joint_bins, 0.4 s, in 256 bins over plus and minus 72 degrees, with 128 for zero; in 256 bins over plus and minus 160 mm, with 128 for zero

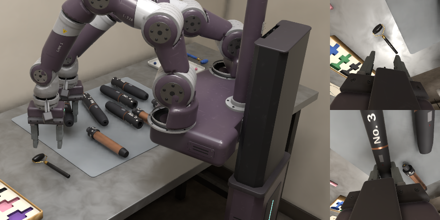R joints -36 65 -5 76 0 44 81, 471 114 907, -1 0 -100, -71 -70 1, 34. L joints 22 15 39 99 0 27 -79, 381 317 954, 0 0 -100, -84 -54 0, 56. Torso joints 764. Base. Camera -497 1322 1814, 40 -78 -49, -87 -49 7

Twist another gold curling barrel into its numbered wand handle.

128 135 130 124 128 123 128 0 128 128 128 128 128 128 128 151 128 128 128 128
